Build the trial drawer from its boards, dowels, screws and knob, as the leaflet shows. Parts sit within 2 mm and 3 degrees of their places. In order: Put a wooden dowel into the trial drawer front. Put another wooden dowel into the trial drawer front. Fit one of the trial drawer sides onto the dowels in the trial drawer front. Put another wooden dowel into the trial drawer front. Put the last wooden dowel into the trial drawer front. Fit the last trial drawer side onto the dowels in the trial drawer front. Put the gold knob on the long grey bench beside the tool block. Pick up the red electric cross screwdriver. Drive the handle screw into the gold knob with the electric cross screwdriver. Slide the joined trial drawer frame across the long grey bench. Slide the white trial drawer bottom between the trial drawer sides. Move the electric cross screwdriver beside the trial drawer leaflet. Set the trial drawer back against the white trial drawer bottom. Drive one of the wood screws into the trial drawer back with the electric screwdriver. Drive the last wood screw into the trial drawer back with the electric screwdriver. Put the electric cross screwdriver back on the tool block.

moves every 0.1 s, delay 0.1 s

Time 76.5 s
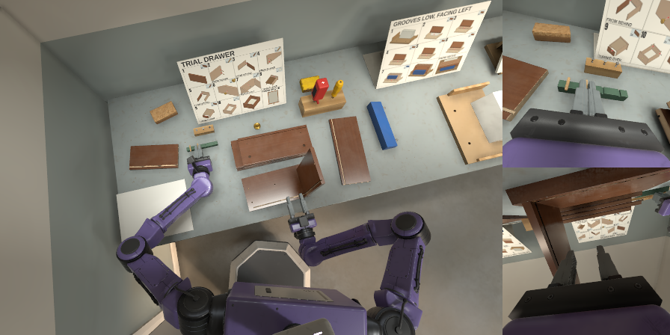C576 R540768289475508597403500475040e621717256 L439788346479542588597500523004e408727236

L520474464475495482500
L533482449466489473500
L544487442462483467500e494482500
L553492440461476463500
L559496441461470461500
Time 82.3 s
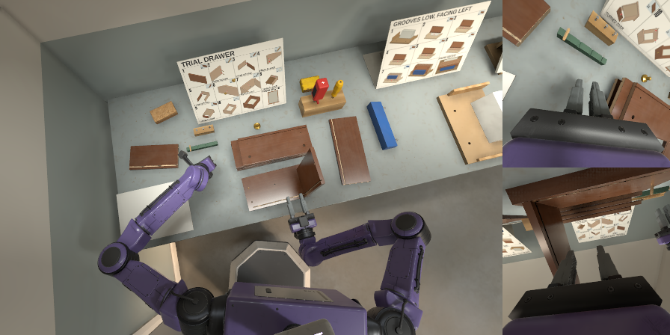C576 R540768289475508597403500475040e620716256 L450777329500583556586472542016e401715233

L445525534524515536500
L463530522516509525500
L480530512509505514500
L492523504
hold
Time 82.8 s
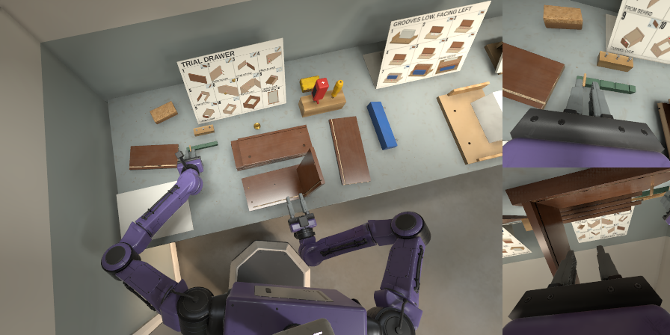C576 R540768289475508597403500475040e620716256 L432786340482562576597499523016e402718231

hold
hold
hold
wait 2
L499503504
L497506507500499500500
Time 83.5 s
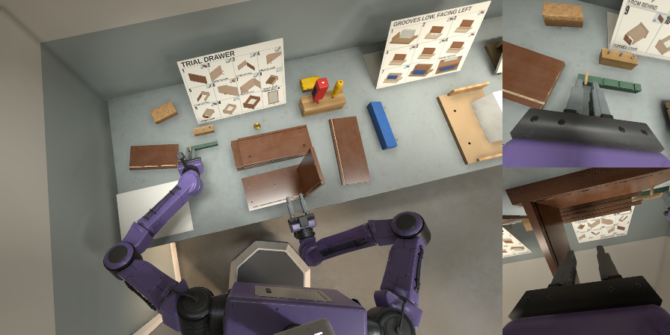C576 R540768289475508597403500475040e620716256 L432789340482562577597500523016e402720232

L497507510
L497506511
hold
hold
hold
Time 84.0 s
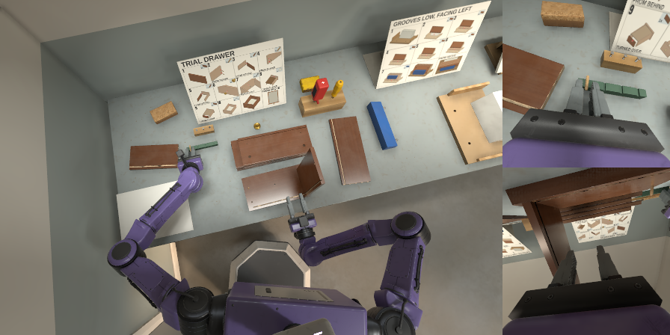C576 R540768289475508597403500475040e620716256 L431791343481562577597500524016e404722234

L500500500
L500500500500500500484
hold
hold
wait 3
L500485500
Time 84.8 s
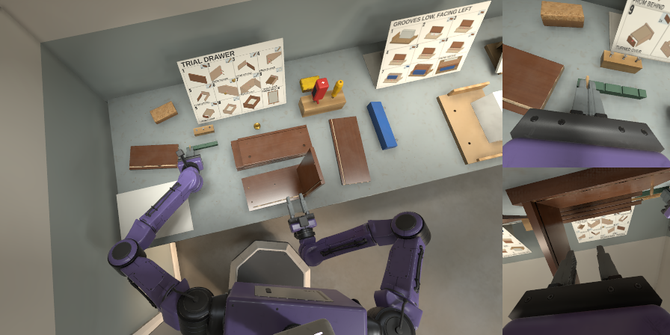C576 R540768289475508597403500475040e620716256 L431791343481562577597500524004e404722234

L504472497498499497500
L518469487492492485500e492486495
L535476474485484472500
L552488461478478462500
L561495454474476459500
